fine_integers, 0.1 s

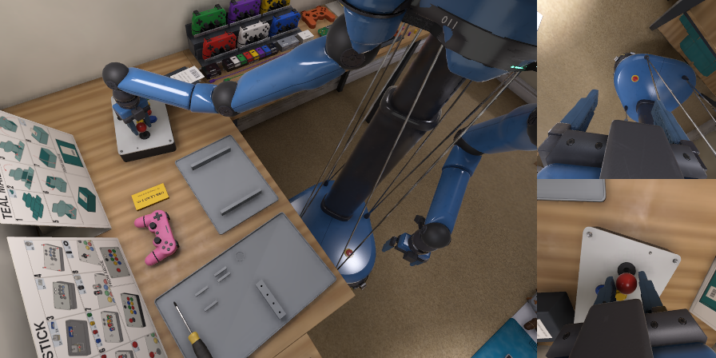R 262 -779 882, 0 0 -100, 96 -28 0, 41. L 180 216 722, 0 0 -100, 0 -100 0, 94. Base. Camera 664 -151 1734, -45 -15 -88, -46 89 8
26235,-77924,88237,25089,18897,58,4128,17958,21608,72165,-31415,-6,7,9400,0,0,0

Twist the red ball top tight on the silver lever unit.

26262,-77835,88194,21520,22893,60,2528,17956,21608,72166,-31417,-7,5,9400,9,10,1
